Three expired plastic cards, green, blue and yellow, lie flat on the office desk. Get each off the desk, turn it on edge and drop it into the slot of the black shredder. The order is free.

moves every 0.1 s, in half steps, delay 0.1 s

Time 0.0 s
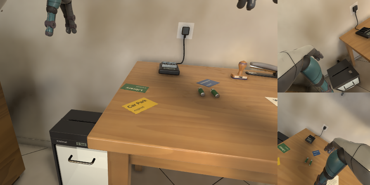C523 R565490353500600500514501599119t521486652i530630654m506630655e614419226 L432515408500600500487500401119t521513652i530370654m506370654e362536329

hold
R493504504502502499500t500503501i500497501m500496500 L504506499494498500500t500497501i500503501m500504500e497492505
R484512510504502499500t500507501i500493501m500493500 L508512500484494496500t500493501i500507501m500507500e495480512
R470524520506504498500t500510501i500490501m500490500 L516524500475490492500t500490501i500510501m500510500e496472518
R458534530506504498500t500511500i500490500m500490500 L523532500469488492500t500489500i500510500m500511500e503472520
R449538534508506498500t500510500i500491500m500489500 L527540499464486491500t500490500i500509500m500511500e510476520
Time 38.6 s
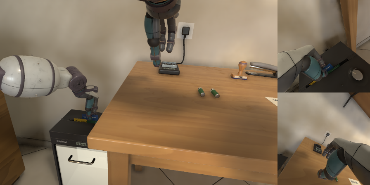C523 R518524371514593533536464586056t521519654i530596655m506596654e604454289 L442623443498599488483488402000t522454653i530436654m506437654e373532336

L500496500
L500484500t500501500i500499499m500498500
L500468500i500498500
L499442498t500505500i500494500m500495500e471476508
L499418490t500508500i500490501m500488500e458466507
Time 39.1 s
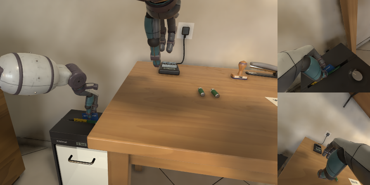C523 R518524371514593533536464586056t521519654i530596655m506596654e604454289 L442618443498599488483488402002t522456653i530433654m506435654e371531336

L501402481t500511500i500487501m500486500e450464505
L501398473t500511500i500487500m500485500e449466501
L500406461t500512500i500488500m500487500e448470497
R500500500 L502408452t500511500i500488500m500488500e448470493
L501418448t500509500i500491500m500491500e452474492
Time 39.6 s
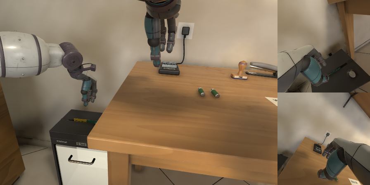C523 R518524371514593533536464586056t521519654i530596655m506596654e604454289 L442595437498599489483489402038t522472653i530415654m506414654e359523337

L501432450t500505500e461478494
L501452458t500501500
L502466470t500499500i500499500
L501480481
hold
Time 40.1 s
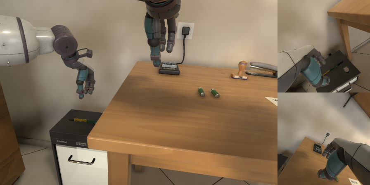C523 R518524371514593533536464586056t521519654i530596655m506596654e604454289 L442581427498599489483489402050t521478653i530408654m506407654e349519334

L501498498
hold
hold
hold
hold
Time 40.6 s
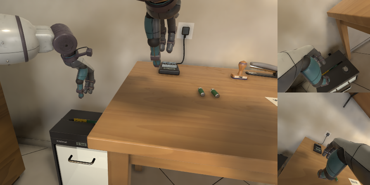C523 R518524371514593533536464586056t521519654i530596655m506596654e604454289 L442580426498599488483488402050t522477653i530407654m506407654e349518334

hold
hold
hold
hold
hold
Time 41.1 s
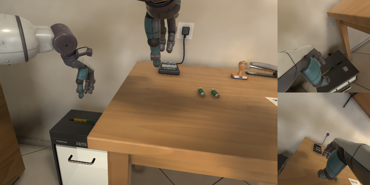C523 R518524371514593533536464586056t521519654i530596655m506596654e604454289 L442580426498599488483488402050t522477653i530407654m506407654e349518334

done
